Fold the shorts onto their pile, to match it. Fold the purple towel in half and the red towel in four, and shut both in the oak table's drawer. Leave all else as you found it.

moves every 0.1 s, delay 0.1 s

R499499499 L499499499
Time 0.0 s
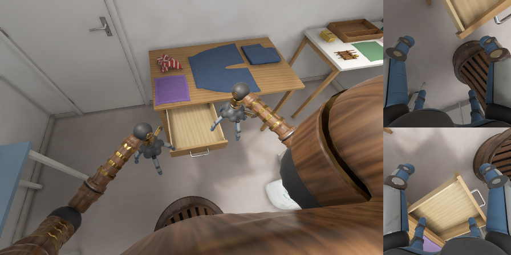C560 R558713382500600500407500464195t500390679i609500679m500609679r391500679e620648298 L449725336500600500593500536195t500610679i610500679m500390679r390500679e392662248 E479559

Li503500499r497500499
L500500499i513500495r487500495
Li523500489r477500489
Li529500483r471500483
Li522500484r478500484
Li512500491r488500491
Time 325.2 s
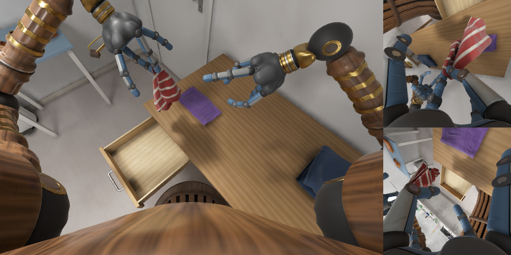C563 R536617345433573509515525404055t500462679i643500660m500537679r355500658e655615281 L468605360556580479428559535000t500510682i615500677m500491684r385500677e360597314 E500563

R500508493499505506500 L502496499509511504500
R500509494499504505500 L502496499509510504500e504488509
R500509494499504505500 L502497499509510503500e502488507
R499508494499504506500 L502497499509511503500
R498508495499505506500 L501497499509511504500
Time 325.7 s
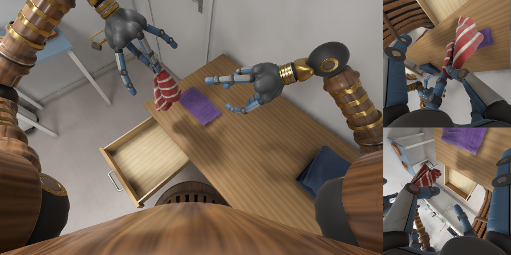C563 R536622343427567513505524403055t500462679i643500660m500537679r355500658e652626269 L469604360547587482433548557000t500510682i615500677m500491684r385500677e361592319 E500563

R499508495499505505500 L501497499509510504500
R499508495499504505500 L502497499509510503500e500483505
R498507495499504505500 L502497499509511503500e496474503
R497507495499505505500 L500498499507512503500
R497507495499505505500 L500499499506512503500e505488507
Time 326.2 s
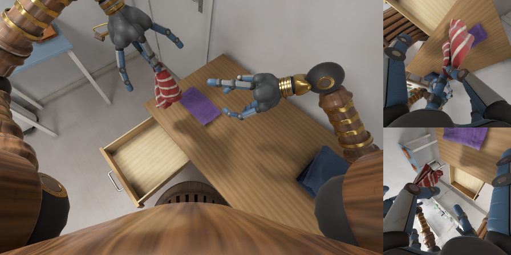C563 R535627341421558518494522403055t500462679i643500660m500537679r355500658e646637256 L470603361538592489445532577000t500510682i615500677m500491684r385500677e362583322 E500563

R497508496499504505500 L501499500505512503500
R496507496499504505500 L501498499504513503500
R495507496499504505500 L501498499503513503500e504482507
R495507496499505505500e488511482 L501498499504513504500e501472505
R494507496499505505500e492506482 L501498499504513504500e504479506
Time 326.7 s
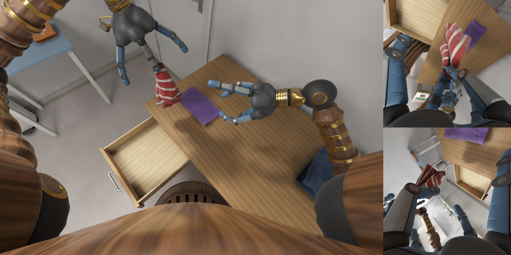C563 R533631339417551524483519403055t500462679i643500660m500537679r355500658e638646244 L470603361529595488464523590000t500509682i615500677m500491684r385500677e364576325 E500563

R493507496499504505500e496503483 L501498498504514503500e506488507
R493507497499504505500e498501484 L501498499504513503500e504483505
R493507497499504505500e501498484 L501499499503513503500e503476504
R491507496499504505500e513487488 L501498499503513503500
R491508497499505505500e524476492 L501498499504513503500
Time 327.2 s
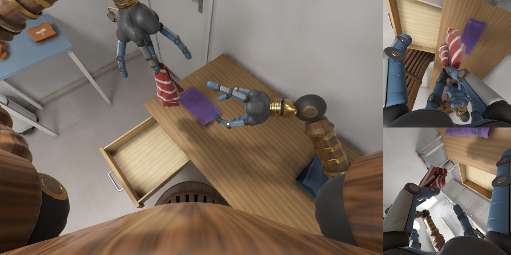C563 R529635338415542530473515405055t500462679i643500660m500537679r355500658e636647234 L470602361520597489487514598000t500509682i615500677m500491684r385500677e366565328 E500563

R491508497499505506500e523477494 L501499499504513503500e507492506
R490507497499504506500e515484495 L501499499504513503500e505482504
R490507497499504505500e509490497 L500498499504513503500e504475502
R489507497500505505500e506492497 L500498498504514503500
R489508498500505505500e504495498 L500499498504514503500
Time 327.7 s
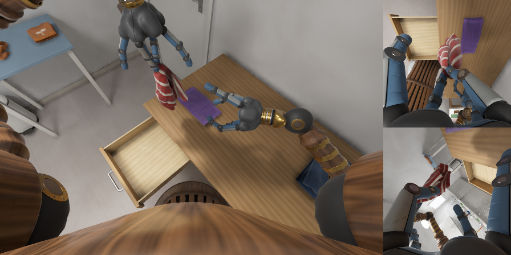C563 R523639338414534537464509407055t500462679i643500660m500537679r354500658e645638230 L471602361511599492512507599000t500509682i615500677m500491684r385500677e368556330 E500563

R488508498499505505500e502497499 L501499499504513503500
R488507498499504506500e502498501 L501499499504513504500
R488507498499504506500e502498503 L500499498503513504500e506492504
R489507498499504505500e499501502 L500499498503512503500e504483500
R489506498499504504500e496504500 L500498499503510502500e502477498
